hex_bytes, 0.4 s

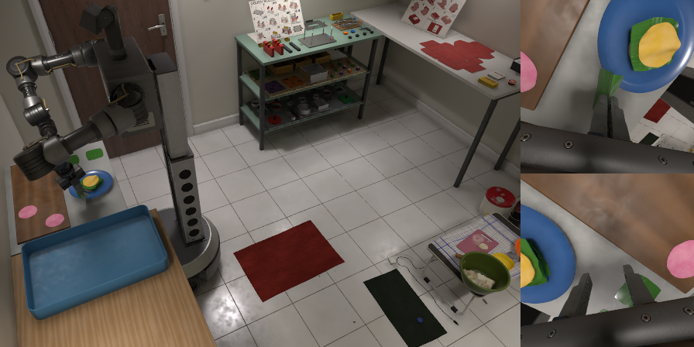R -936 1300 1492, 1 100 0, -96 0 26, 47. L -782 1286 1296, 13 98 14, 67 -20 72, 3. Base. Camera 1376, 0 67 74, 100 -1 0

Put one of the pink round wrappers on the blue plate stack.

71CC2C83A800800800926A1B95681169A88F5CFF6A800800800
